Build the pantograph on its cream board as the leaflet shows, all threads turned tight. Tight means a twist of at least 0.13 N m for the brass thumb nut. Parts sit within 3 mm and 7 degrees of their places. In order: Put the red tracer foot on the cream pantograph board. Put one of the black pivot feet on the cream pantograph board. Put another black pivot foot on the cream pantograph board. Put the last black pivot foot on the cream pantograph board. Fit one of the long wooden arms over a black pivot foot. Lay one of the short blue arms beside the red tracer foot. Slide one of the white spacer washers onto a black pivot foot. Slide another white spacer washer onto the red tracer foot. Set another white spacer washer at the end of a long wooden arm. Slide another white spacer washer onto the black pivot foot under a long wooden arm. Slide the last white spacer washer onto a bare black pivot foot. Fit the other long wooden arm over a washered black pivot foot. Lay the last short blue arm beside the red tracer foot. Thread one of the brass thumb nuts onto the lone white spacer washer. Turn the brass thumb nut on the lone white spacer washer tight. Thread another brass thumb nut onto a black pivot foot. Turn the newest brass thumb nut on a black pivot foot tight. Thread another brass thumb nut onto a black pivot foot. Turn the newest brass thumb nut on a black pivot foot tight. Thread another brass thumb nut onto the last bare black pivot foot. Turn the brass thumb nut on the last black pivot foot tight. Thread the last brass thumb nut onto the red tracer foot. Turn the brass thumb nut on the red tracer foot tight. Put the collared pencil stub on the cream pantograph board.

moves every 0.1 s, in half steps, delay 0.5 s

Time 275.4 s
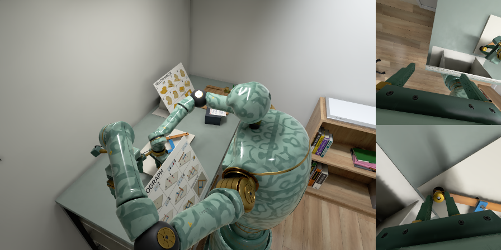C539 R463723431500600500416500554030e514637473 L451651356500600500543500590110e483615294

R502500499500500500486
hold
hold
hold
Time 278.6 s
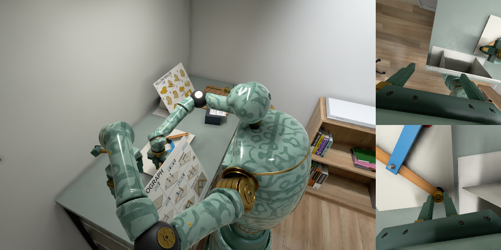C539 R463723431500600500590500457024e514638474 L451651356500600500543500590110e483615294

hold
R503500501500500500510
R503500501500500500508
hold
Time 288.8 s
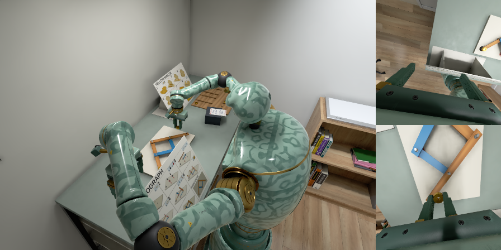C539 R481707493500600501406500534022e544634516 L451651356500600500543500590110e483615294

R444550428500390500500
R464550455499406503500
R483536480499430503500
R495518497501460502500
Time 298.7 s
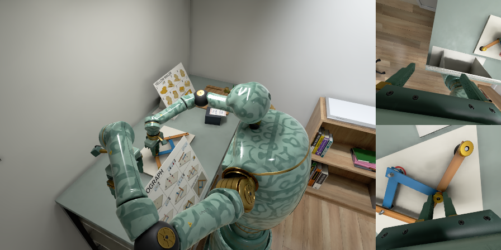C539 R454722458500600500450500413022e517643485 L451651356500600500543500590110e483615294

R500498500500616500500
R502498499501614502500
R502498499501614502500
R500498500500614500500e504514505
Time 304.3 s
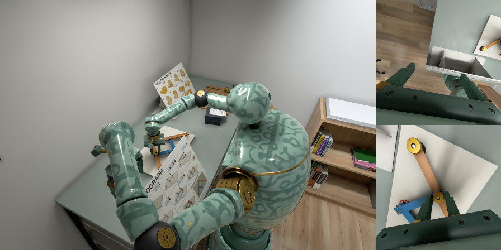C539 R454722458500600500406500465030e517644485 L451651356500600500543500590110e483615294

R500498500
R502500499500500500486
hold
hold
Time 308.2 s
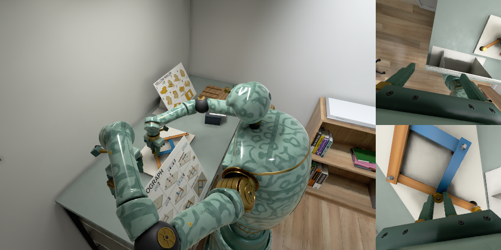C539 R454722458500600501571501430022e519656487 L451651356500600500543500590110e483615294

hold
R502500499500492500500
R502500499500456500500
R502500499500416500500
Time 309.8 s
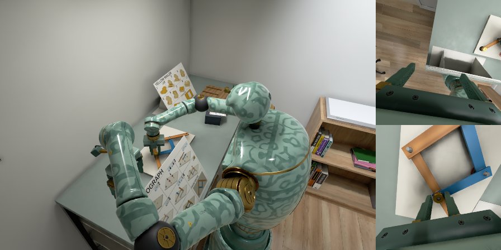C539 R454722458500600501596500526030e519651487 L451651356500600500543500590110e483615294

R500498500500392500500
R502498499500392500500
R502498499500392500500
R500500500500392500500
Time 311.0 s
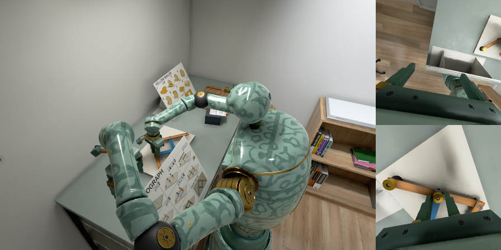C539 R454722458499600501416499555030e518646486 L451651356500600500543500590110e483615294

hold
R500498500500502500492
hold
R502498499500500500500
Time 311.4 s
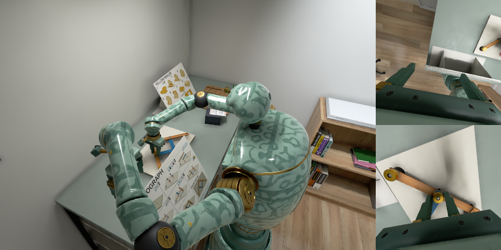C539 R454722458499600501413499550023e518646486 L451651356500600500543500590110e483615294

hold
hold
hold
hold
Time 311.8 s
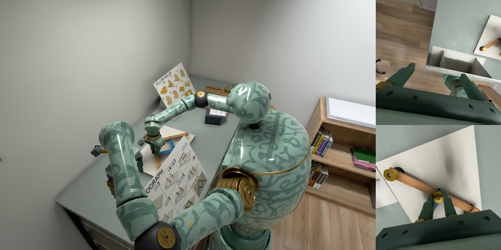C539 R454722458500600500414499550022e518646486 L451651356500600500543500590110e483615294

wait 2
R502498499500544500500
R502498499500588500500
R502498499500606500500
R502498499500606500500
R502498499500608500500
R502498499498610501500
R500498500498608501500
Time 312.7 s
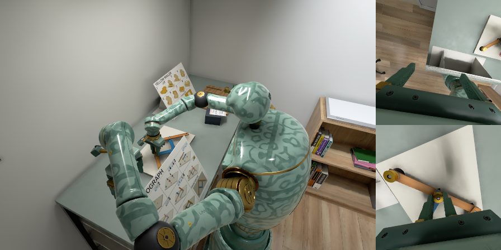C539 R454722458500600501426499567022e518646486 L451651356500600500543500590110e483615294

R500498500500608500500
R500498500500610500500
R500498500501610502500e504516505
R501498502501608502500
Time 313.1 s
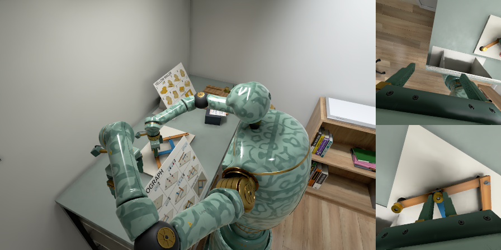C539 R454722458500600501494499600022e518648487 L451651356500600500543500590110e483615294

R503498501498608501500
R503498501498608501500
R503498501500602500500
R503498501500578500500
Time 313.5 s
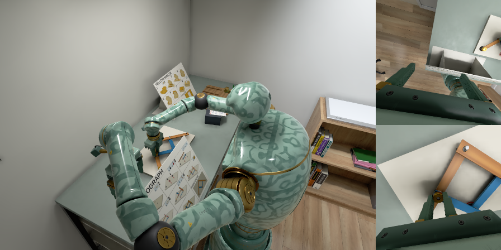C539 R454722458500600501567500574022e518650487 L451651356500600500543500590110e483615294

R503498501500552500500
R502498499500526500500
hold
hold
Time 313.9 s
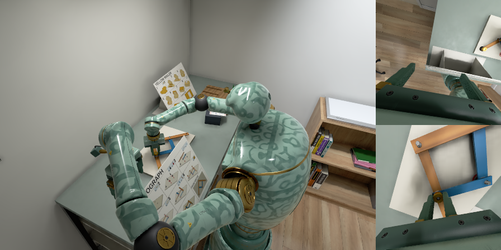C539 R454722457500600500600500507022e519653487 L451651356500600500543500590110e483615294

R502498499500502500510
R502498499500502500509
hold
hold
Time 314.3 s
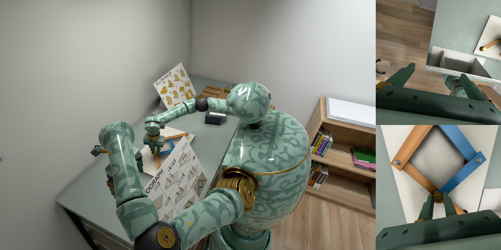C539 R454722458500600500597500475023e519653488 L451651356500600500543500590110e483615294

R500498500
R500486500
R503468501500496500500
R515438512500486500500
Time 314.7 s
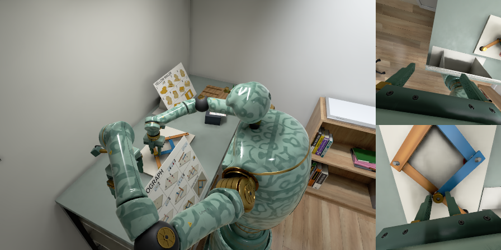C539 R454722458500600500597500475032e519653488 L451651356500600500543500590110e483615294

R528414526500474500500
R544402544500458500500
R557406555500444500500
R566408564500434500500
R569408567501432497500
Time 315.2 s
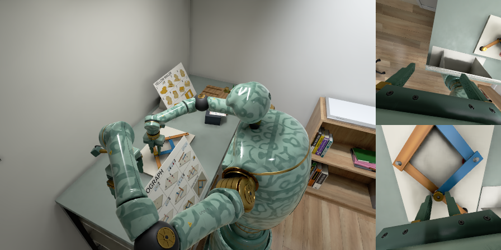C539 R454718458500600500597500477032e520649490 L451651356500600500543500590110e483615294

R569410566501432497500
R569410566499432498500
R569410567499430498500
R569410567501430497500
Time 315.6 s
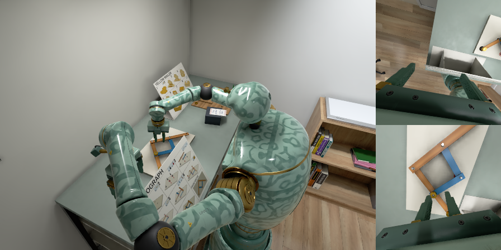C539 R464698467499600500600501509032e530636504 L451651356500600500543500590110e483615294

R569410566501432497500
R565416560499438498500
R550434547499450498500
R534456531500466500500
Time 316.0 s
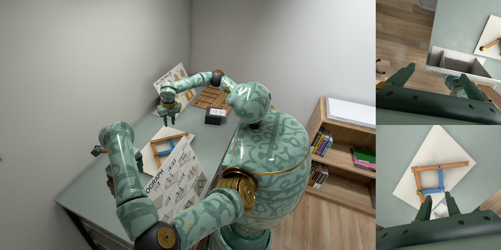C539 R477680481499600500584501555032e546623514 L451651356500600500543500590110e483615294

R516478516502484499500
hold
hold
hold
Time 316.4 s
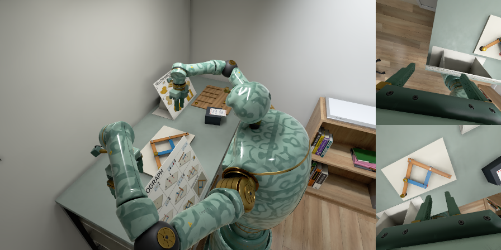C539 R491662495499600500550500586032e560614518 L451651356500600500543500590110e483615294

R503498501
hold
B499497500
B497490500
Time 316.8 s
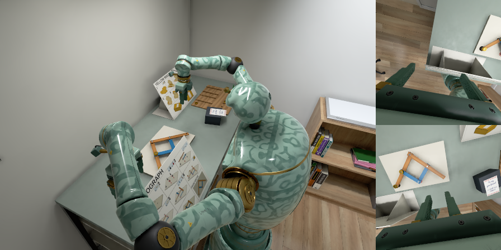C539 R493658497500600501541499591032e562613519 L451651356500600500543500590110e483615294

B493479500
B490469500
B487461500
B485456500
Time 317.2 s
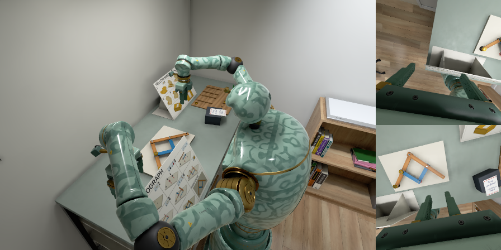C539 R494658498500600501541499591032e563613519 L451651356500600500543500590110e483615294

R502500499 B484454500
B485455499
B487460499
B489467500
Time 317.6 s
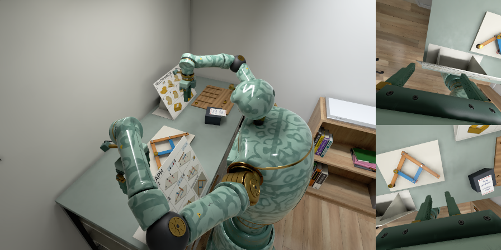C539 R502658507500600501541499591032e571613528 L460651365500600500543500590110e492615303

B492476500
B496487500
hold
hold
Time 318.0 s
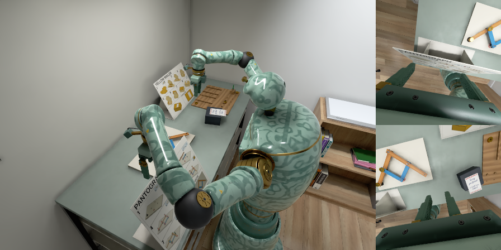C539 R517658521500600501541499591032e585613542 L474651380500600500543500590110e505615318

hold
hold
hold
hold
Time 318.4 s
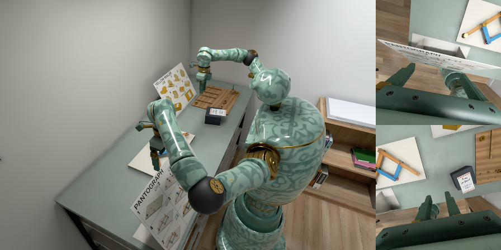C539 R521658526500600501541500591032e590613547 L478651385500600500543500590110e510615323

hold
R511498513500494500500
R523500530500486500500
R541512558500476500500
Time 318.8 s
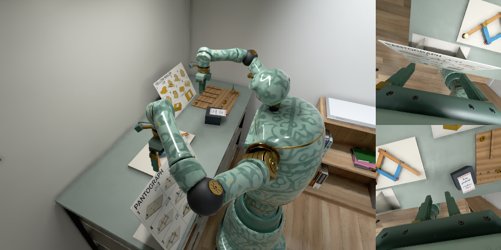C539 R521658526500600501541499591032e590613547 L478651385500600500543500590110e510615323

R553526581500466500500
R563546597500458500500
R565564598500458500500
R564576595502458499500
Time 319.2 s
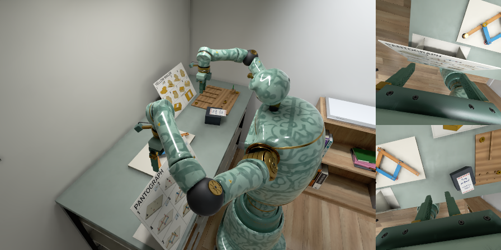C539 R523658529500600501537499593032e592613548 L478651384500600500543500590110e510615323

R562580591502460499500
R560582589500460500500
R561584593500460500500
R561584593502460499500
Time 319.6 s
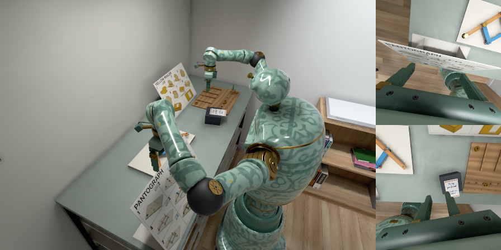C539 R535667548500600500510500599032e607620554 L478651385500600500543500590110e510615323

R561582591502460499500
R562584591502458499500
R561584591502458499500
R561582591500460500500
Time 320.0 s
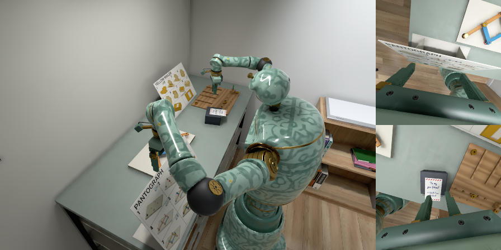C539 R548685567500600500481500598032e620630557 L478651384500600500543500590110e510615323

R561582591500460500500
R558578590503460501500
R555574587503462501500
R541554566502472499500
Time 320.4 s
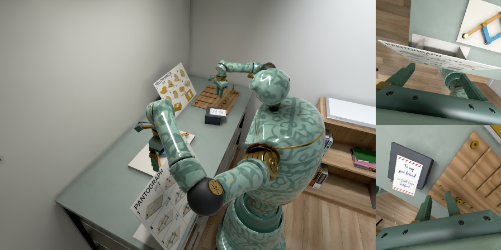C539 R561703586500600500453500588032e627638558 L478651384500600500543500590110e510615323

R526534544502482499500
R510514522503490501500
hold
hold
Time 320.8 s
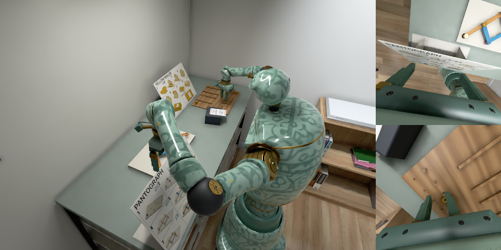C539 R574720605501600500430500571032e625643558 L478651385500600500543500590110e510615323

hold
hold
hold
hold
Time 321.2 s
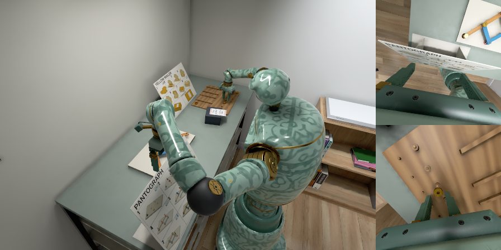C539 R578724611501600501424500565032e622645558 L478651385500600500543500590110e510615323

R497500499
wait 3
R502504499
R504512499498500501500
R504524499
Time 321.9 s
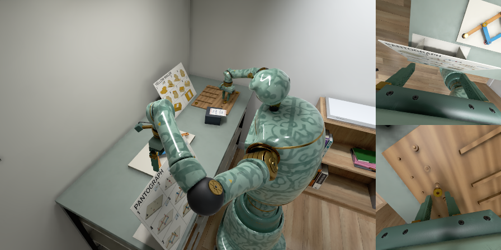C539 R577724611501600501424500565032e622645558 L478651385500600500543500590110e510615323

R502530499
R502526499
R502518499
hold
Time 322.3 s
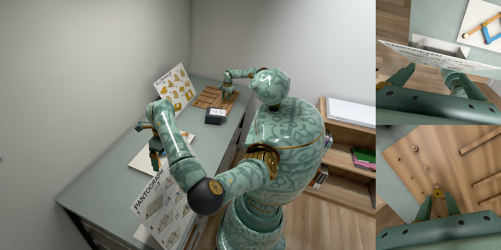C539 R577726611500600501424500565032e621645558 L478651384500600500543500590110e510615323

R499502498
hold
R500498500500500500468
hold
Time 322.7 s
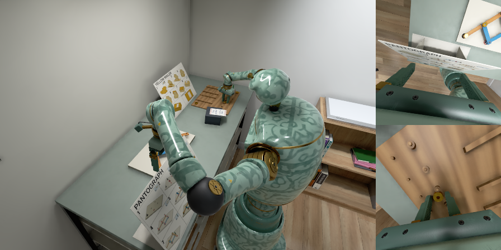C539 R578731611501600500424500565032e620647559 L478651385500600500543500590110e510615323

hold
hold
hold
hold
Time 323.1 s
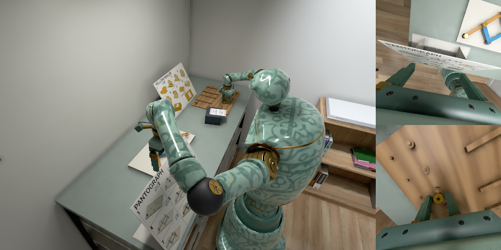C539 R578731611500600500424500565022e619648559 L478651384500600500543500590110e510615323

R502486499
R499468496
R490438484500498500500
R481416468499494498500
R468404450499490498500
R459404434500488500500
R452408426500488500500
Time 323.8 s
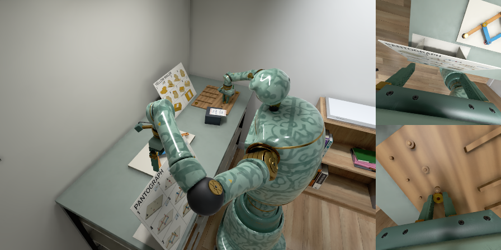C539 R578730611500600500424500565022e621646558 L478651385500600500543500590110e510615323

R450410422498486501500
R450410420497486499500
R447410419497486499500
R447412419497486499500
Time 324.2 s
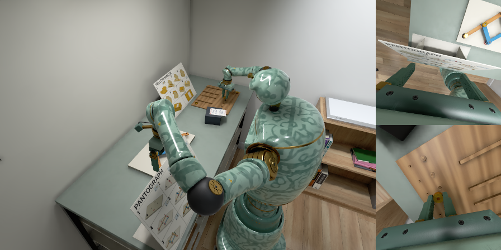C539 R572712603501600501421500561022e628641558 L478651384500600500543500590110e510615323

R447410419498486501500
R450412422500486500500
R450412420500484500500
R447412419499484498500
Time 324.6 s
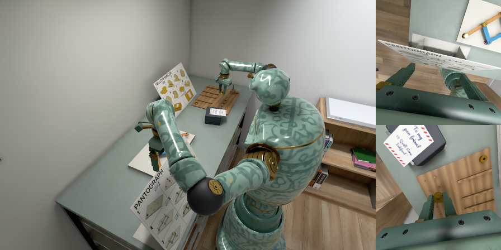C539 R562694587500600501415500553022e627636557 L478651385500600500543500590110e510615323

R446418417497486499500
R442434410498484501500
R438454405498482501500
R437476401500482500500
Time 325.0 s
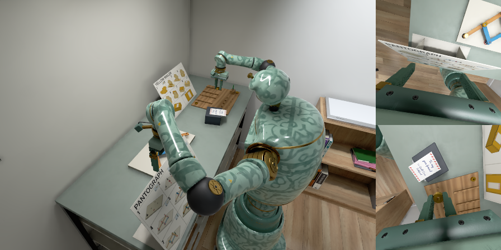C539 R551675571500600501410500544022e620628557 L478651385500600500543500590110e510615323

R435492402500484500500
R439500409499484503500
R446500417499484503500
R460500440498488501500
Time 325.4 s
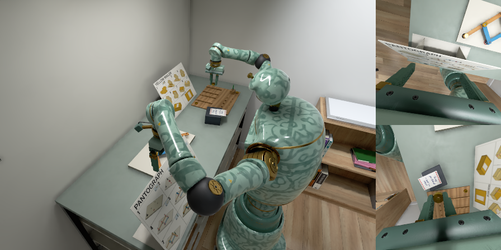C539 R539660553500600501406500534022e608619554 L478651384500600500543500590110e510615323

R474500462498494501500
R490502482
R498500494
hold
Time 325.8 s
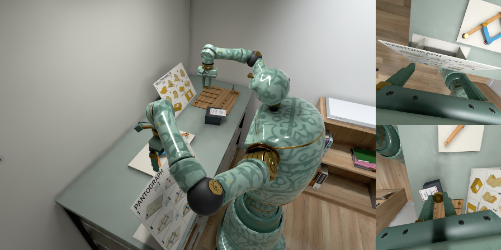C539 R525658533500600501402500522022e593615549 L478651384500600500543500590110e510615323

hold
hold
B501506500
B503516500
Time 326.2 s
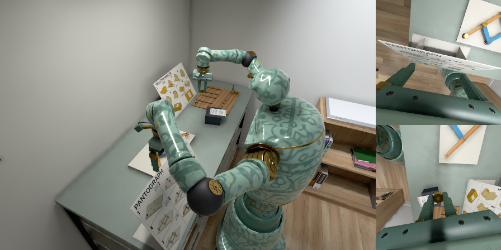C539 R521658526500600500402500518022e589615548 L478651385500600500543500590110e510615323

B505527499
B507538500
B509547500
B510555500
B511560499
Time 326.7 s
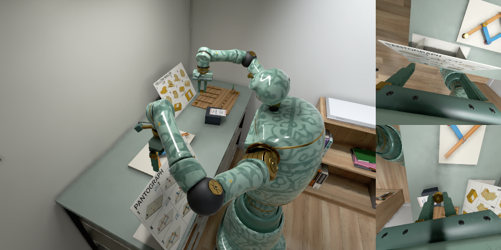C539 R520658525500600500402500518022e587615546 L477651384500600500543500590110e508615320

B512563499
B512564499
B511562500
B511559500
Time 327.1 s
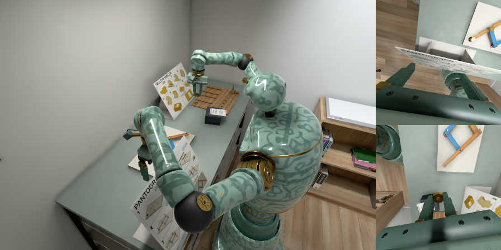C539 R510658511500600500402500518022e576615530 L467651370500600500543500590110e497615305

B510554500
B508545500
B506535500
B505525499
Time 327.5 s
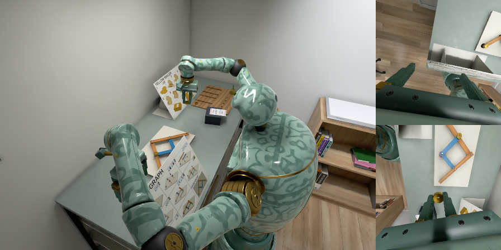C539 R494658489500600500402500518022e561615509 L451651348500600500544500590110e481615284

B503514499
hold
hold
hold
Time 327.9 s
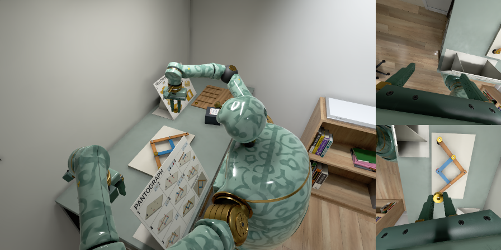C539 R481658471500600500402500518022e549615492 L438651330500600500544500590110e469615267

hold
hold
hold
hold
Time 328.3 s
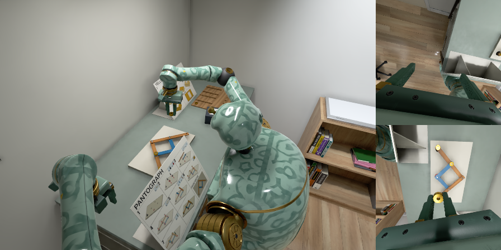C539 R478658468500600500402500518022e547615490 L435651327500600500544500590110e467615265

R495510504500502500500
R484526508500506500500
R467554516500510500500
R455578522500514500500
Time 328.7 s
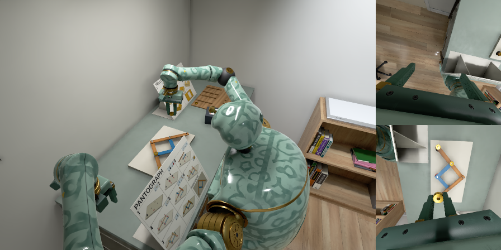C539 R479658468500600500402500518022e547615490 L435651327500600500544500590110e467615265

R448596526500518500500
R443604530501514502500
R441608531501486502500
R441610531501454502500
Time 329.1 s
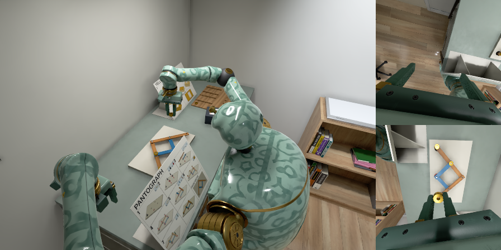C539 R476662469500600500402500521022e544618490 L435651327500600500544500590110e467615265

R438610530501420502500
R438608530501402502500
R442600528501404502500
R450590526501418504500
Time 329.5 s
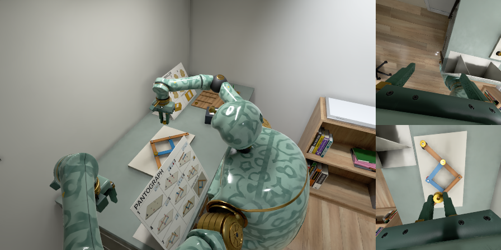C539 R465682475501600500404501529022e535629488 L435651327500600500544500590110e467615265

R462564519501444504500
R477540512501468502500
R487518506
hold
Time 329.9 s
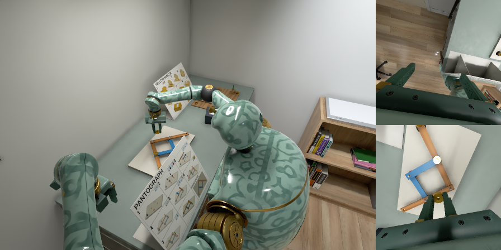C539 R453705481501600500404501473022e522640481 L435651327500600500544500590110e467615265

hold
hold
hold
R500504500502498499500
